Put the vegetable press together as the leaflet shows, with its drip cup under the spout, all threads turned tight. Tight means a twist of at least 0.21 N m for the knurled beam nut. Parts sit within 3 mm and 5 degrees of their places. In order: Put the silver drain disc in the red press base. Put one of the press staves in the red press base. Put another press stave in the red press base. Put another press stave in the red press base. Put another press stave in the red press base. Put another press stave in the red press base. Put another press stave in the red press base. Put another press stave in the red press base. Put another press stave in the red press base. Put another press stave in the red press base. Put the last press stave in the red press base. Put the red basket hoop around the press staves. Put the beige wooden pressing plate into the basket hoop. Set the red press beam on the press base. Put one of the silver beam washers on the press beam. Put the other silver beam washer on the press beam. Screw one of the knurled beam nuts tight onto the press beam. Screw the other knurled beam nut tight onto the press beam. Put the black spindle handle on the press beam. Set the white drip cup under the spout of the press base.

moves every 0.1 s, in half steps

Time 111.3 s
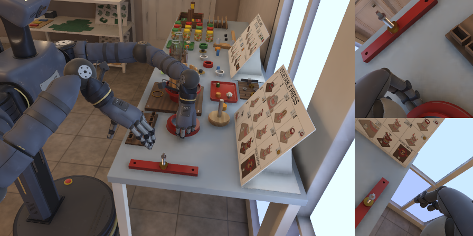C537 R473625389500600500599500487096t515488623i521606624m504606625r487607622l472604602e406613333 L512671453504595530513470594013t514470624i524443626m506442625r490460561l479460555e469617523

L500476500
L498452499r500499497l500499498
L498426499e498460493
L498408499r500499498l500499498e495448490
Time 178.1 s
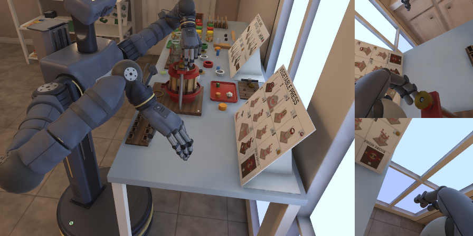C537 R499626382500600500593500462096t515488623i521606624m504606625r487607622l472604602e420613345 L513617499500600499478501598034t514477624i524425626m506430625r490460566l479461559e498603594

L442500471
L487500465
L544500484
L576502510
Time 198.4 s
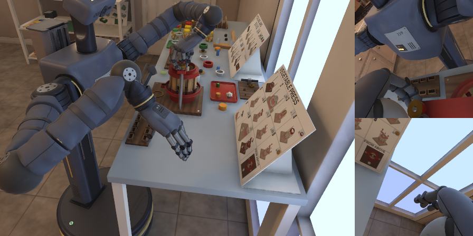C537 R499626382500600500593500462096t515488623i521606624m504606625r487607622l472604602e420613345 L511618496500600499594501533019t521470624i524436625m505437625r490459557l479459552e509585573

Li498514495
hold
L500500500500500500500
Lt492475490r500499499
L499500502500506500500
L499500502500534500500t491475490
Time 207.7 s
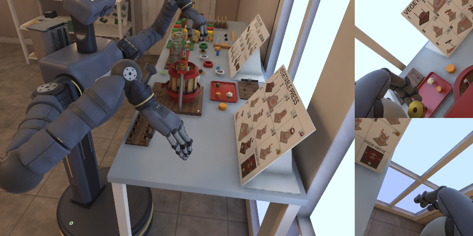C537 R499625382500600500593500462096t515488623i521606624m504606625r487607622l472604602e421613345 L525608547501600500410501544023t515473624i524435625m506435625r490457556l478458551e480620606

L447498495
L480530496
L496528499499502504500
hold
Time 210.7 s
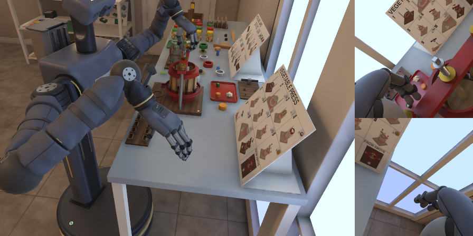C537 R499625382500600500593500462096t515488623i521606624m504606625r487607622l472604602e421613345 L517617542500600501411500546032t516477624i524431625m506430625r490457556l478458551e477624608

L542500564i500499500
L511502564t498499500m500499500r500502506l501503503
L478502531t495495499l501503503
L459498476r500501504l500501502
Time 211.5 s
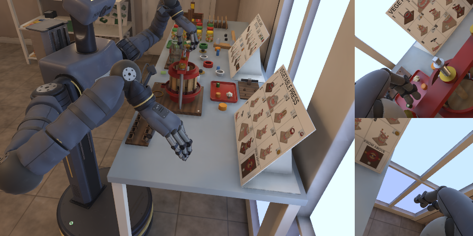C537 R499625382500600500593500462096t515488623i521606624m504606625r487607622l472604602e421613345 L518617542500600501411500546033t515477624i524430625m506429625r490460565l479461557e476624608

L540500564r500500501l501500502
L512500560t497499500r500500501l500500502
L479502529t495495499
L459500476t499499500l500500501
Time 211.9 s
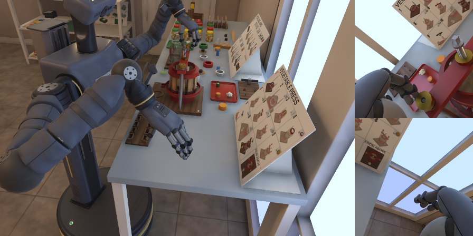C537 R499625383500600500593500462096t515488623i521606624m504606625r487607622l472604602e421613345 L518617551500600499411500545033t515477624i524428626m506430625r490460566l479461559e473630609

L458498436
L487498438
L518500468
L539500524
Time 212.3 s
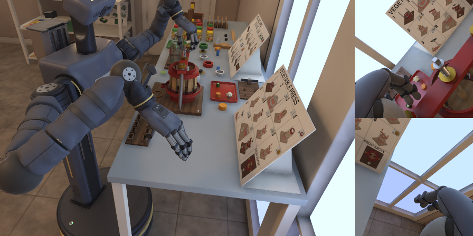C537 R499625382500600500593500462096t515488623i521606624m504606625r487607622l472604602e421613345 L517617542500600501411500546033t515477625i524430625m506429625r490460566l479461559e477624608

L541500566
L511502562
L479502529t496495499
L460498474
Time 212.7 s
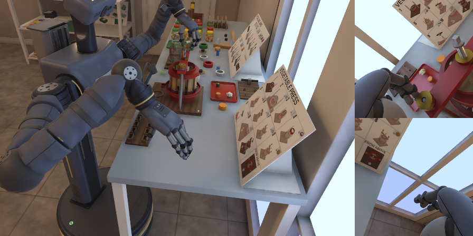C537 R499625383500600500593500462096t515488623i521606624m504606625r487607622l472604602e421613345 L518617552500600499411500545033t515477624i524428625m506430625r490460566l479461559e473629609

L459498434t500499500
L485500437
L517500470
L539500524
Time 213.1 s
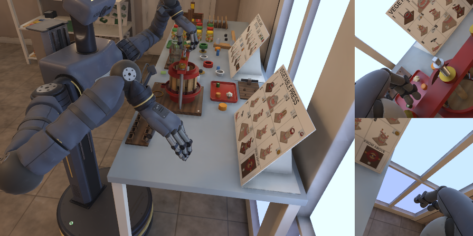C537 R499625382500600500593500462096t515488623i521606624m504606625r487607622l472604602e421613345 L517617542500600500411500546032t515477624i524430625m506429625r490460566l479461559e476624608

L542500564e487528502
L511500562
L481502530t496496499
L460500474
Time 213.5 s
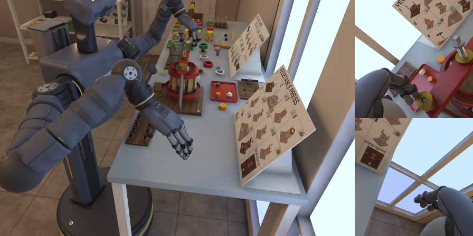C537 R499625383500600500593500462096t515488623i521606624m504606625r487607622l472604602e421613345 L518617552500600499411500546033t515477624i524428625m506430625r490460566l479461559e473630609

L459498434
L485500437
L517500470t501500500
L539500524
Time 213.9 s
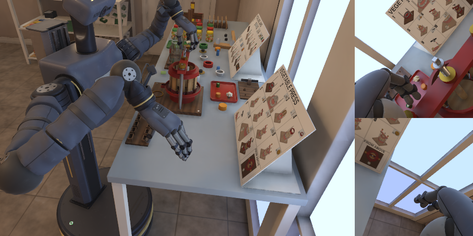C537 R499625382500600500593500462096t515488623i521606624m504606625r487607622l472604602e421613345 L517617542500600500411500546032t515477624i524430625m506429625r490460566l479461559e477624608

L541500566
L511500562t497499500
L479502529t495495499
L460500474t499499500
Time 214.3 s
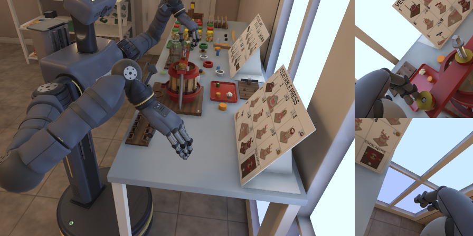C537 R499625383500600500593500462096t515488623i521606624m504606625r487607622l472604602e421613345 L518617552500600499411500545033t514477624i524428626m506430625r490460566l479461559e472629609

L459498434
L487498438
L517498470
L539500524
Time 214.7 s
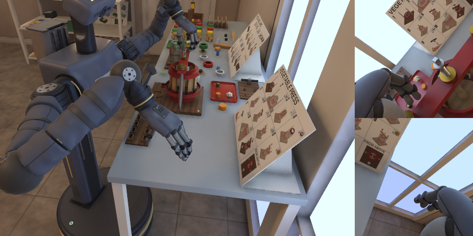C537 R499625382500600500593500462096t515488623i521606624m504606625r487607622l472604602e421613345 L517617542500600500411500546033t515477624i524430625m506429625r490460566l479461559e477624608

L542502564e484530504
L511502562
L479502529t496495499
L459500476t499498500
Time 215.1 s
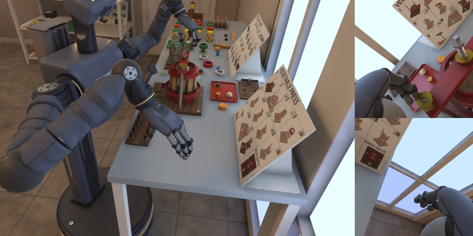C537 R499625383500600500593500462096t515488623i521606624m504606625r487607622l472604602e421613345 L518617552500600499411500546033t515477624i524428626m506430625r490460566l479461559e473630609

L459498434
L485498437
L517500470
L539500524
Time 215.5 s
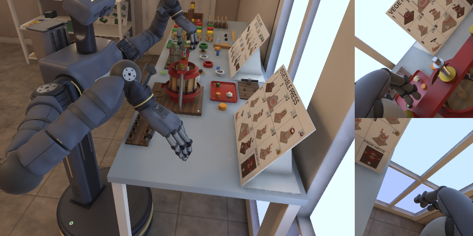C537 R499625382500600500593500462096t515488623i521606624m504606625r487607622l472604602e421613345 L517617542500600500411500546032t515477625i524430625m506429625r490460566l479461559e477624608

L541500560
L510500538t498499499
L482502497t496495499
L478500481t499499499
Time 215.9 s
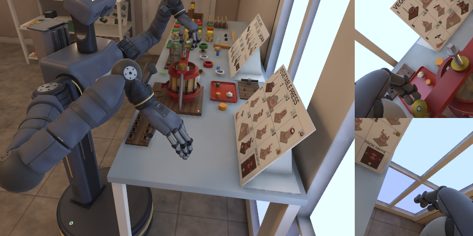C537 R499625383500600500593500462096t515488623i521606624m504606625r487607622l472604602e421613345 L518617547500600500411500546032t515477624i524430625m506430625r490460566l479461559e474627609

hold
hold
hold
hold
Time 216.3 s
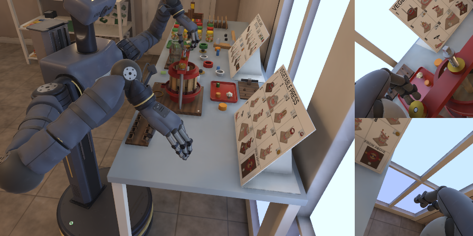C537 R499625383500600500593500462096t515488623i521606624m504606625r487607622l472604602e421613345 L518617547500600500411500546033t515477624i524430625m506430625r490460566l479461559e474627608

hold
L500500521
L498500535e491526502
L480500496
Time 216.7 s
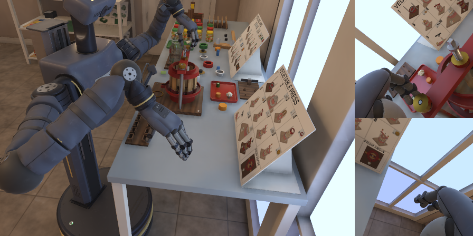C537 R499625382500600500593500462096t515488623i521606624m504606625r487607622l472604602e421613345 L517617550500600499411500546034t514477624i524426626m506430625r490460566l479461559e473629609

L468500447t500500501
L488500440
L518500466
L538500521
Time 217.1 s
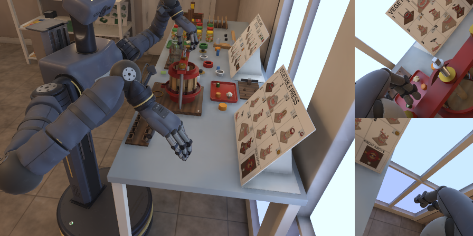C537 R498625382500600500593500462096t515488623i521606624m504606625r487607622l472604602e421613345 L517617542500600501411500546033t514477625i524430625m506429625r490460566l479461559e477624608

L541500566
L511500562
L479502529t497495499
L460500474t500499499
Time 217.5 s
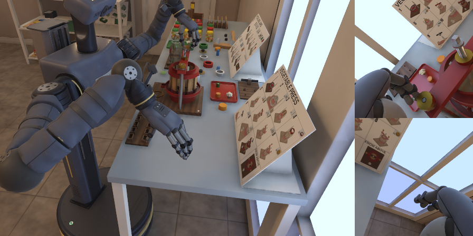C537 R499625383500600500593500462096t515488623i521606624m504606625r487607622l472604602e421613345 L519617552500600499411500546033t515477625i524430625m506430625r490460566l479461559e473629609

L459498434
L485498437
L517500470
L539500524
